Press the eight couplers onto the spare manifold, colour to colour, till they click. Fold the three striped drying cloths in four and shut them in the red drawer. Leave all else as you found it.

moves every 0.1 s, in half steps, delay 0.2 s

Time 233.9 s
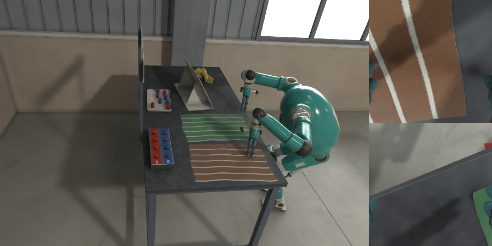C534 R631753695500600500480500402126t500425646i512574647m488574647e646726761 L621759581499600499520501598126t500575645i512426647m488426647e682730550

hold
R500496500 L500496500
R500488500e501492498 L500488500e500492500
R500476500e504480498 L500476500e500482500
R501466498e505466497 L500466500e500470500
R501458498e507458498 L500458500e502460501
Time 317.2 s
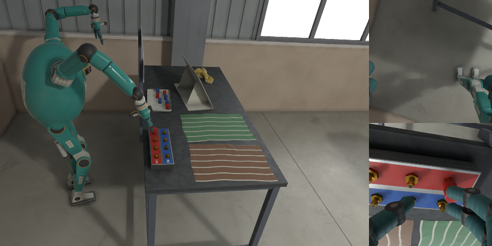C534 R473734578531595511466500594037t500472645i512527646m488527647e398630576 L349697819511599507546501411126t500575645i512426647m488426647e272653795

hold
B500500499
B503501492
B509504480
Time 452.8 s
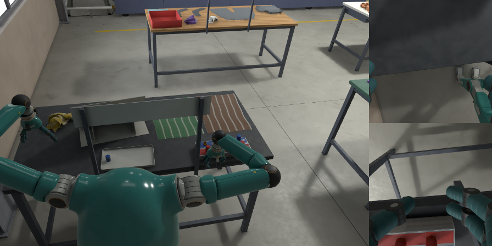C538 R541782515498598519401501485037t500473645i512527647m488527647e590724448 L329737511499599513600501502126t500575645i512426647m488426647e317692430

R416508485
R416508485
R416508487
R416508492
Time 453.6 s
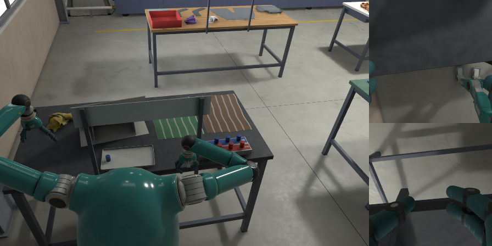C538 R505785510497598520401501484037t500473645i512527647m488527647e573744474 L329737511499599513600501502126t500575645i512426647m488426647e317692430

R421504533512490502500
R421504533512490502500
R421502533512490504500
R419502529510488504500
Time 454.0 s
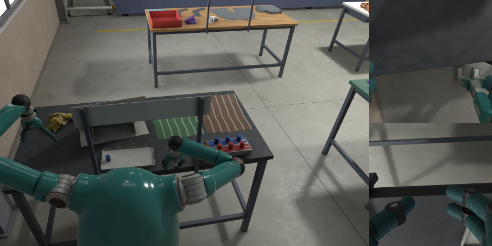C538 R487786517494596528403500477037t500473645i512527647m488527647e560749485 L329737511499599513600501502126t500575645i512426647m488426647e317692430

R420502523506488502500
R418500521504486502500
R416500518502484502500
R416500516502484502500
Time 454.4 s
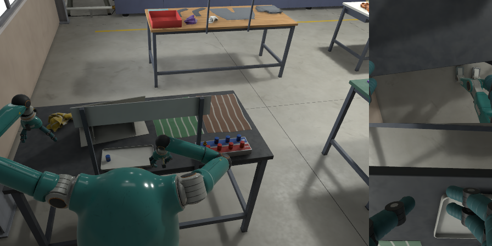C538 R470787523489594533405500469037t500473645i512527647m488527647e545751494 L329737511499599513600501502126t500575645i512426647m488426647e317692430

R416500516502486502500
R416498516502486502500
R416500516502484500500e428500519
R416500516502484500500
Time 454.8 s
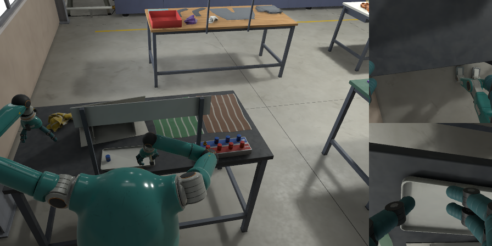C538 R451787527485593533409500458037t500473645i512527647m488527647e530751500 L329737511499599513600501502126t500575645i512426647m488426647e317692430

R416500516502486502500
R416498516502486502500
R416500516502484502500
R416500516502484502500
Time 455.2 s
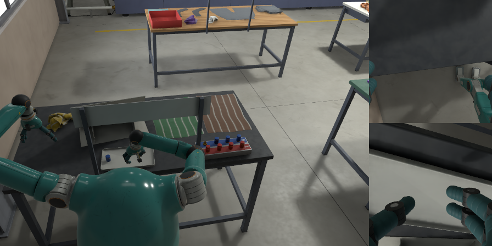C538 R433787531481593532414500448037t500473645i512527647m488527647e514749503 L329737511499599513600501502126t500575645i512426647m488426647e317693431

R416500516502484502500
R416500516502486502500
R420498517502486502500
R434498513502488502500
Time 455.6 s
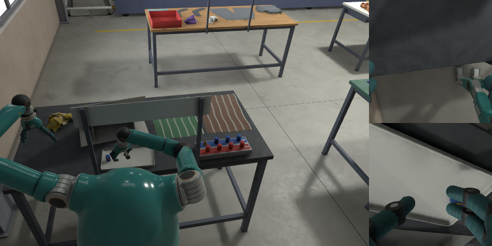C538 R414787535477593530421500439037t500473645i512527647m488527647e498745503 L329737511499599513600501502126t500575645i512426647m488426647e317693431

R452500509502492502500
R476500504500496502500
hold
hold
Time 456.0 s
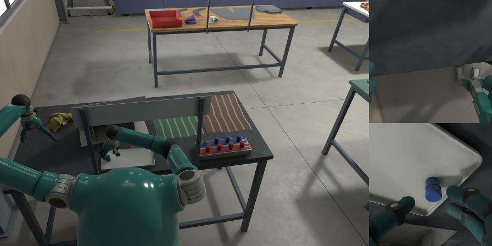C538 R401787537474592529426500433037t500473645i512527647m488527647e488742501 L329737511499599513600501502126t500575645i512426647m488426647e317693431

hold
hold
R500506504
R498514506
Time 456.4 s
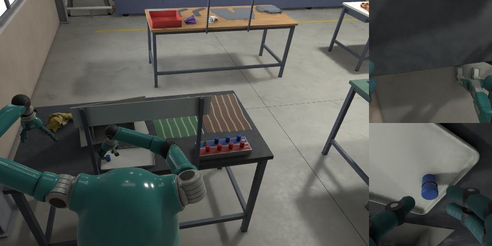C538 R401787537474592529426500433037t500473645i512527647m488527647e488743501 L329737511499599513600501502126t500575645i512426647m488426647e317693431

R496522508
R494526510500498500500
R494528510
R494528510
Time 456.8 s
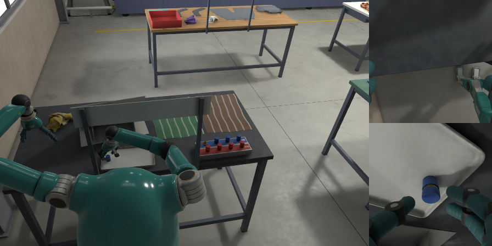C538 R400791539474592529426500432037t500473645i512527647m488527647e487744500 L329737511499599513600501502126t500575645i512426647m488426647e317693431

R494524508
R496516504
R498508502
hold
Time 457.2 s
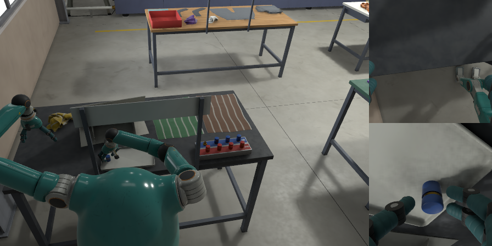C538 R399796541474592528427500432037t500473645i512527647m488527647e485745499 L329737511499599513600501502126t500575645i512426647m488426647e317693431

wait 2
Rt500505500i500494499m500494499
hold
Ri500494500m500494500
Rt500505500i500495500m500495500
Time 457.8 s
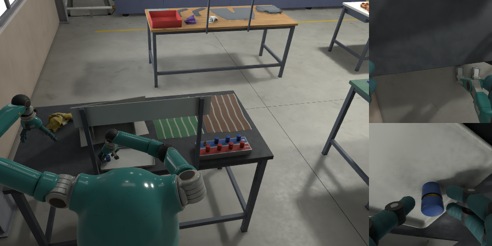C538 R399796541473592529427500432033t500475645i512524647m488525647e485746499 L329737511499599513600501502126t500575645i512426647m488426647e317693431

Rt500505500i500496500m500496500
Ri500495500m500495500
Rt500505500i500495500m500495500
Rt500499500i500500499m500498500
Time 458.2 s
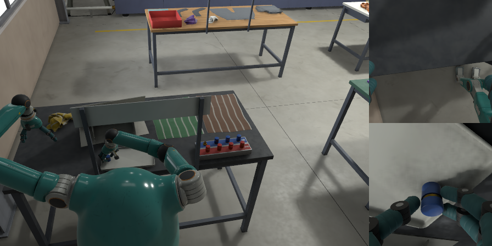C538 R399796541473592529427500432021t500480645i512519647m488519646e485746499 L329737511499599513600501502126t500575645i512426647m488426647e317693431

Rt500511496i500492497m500493497
Rt500521490i500484493m500485493
Rt500530484i500478490m500479490
Rt500527486i500479491
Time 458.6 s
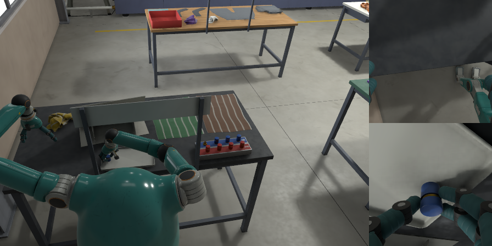C538 R399796541473592529427500432017t500483645i512517646m488516646e485746499 L329737511499599513600501502126t500575645i512426647m488426647e317693431

Rt500523488i500480492m500480491
R500490498t500517493i500485495m500484494
R502474494
R510460486500502500500
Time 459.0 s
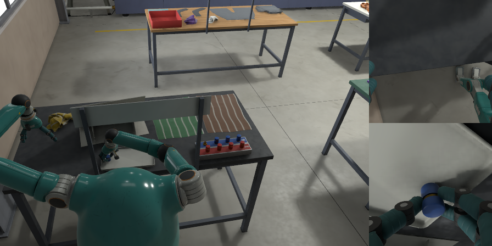C538 R399795541473592529427500432015t500484644i512516646m488516646e485745499 L329737511499599513600501502126t500575645i512426647m488426647e317693431

R524456474500504500500i500485494
R543464469500506500500
R562480475498510498500t500519491i500484493
R576492481498514498500t500522489i500482492m500481492
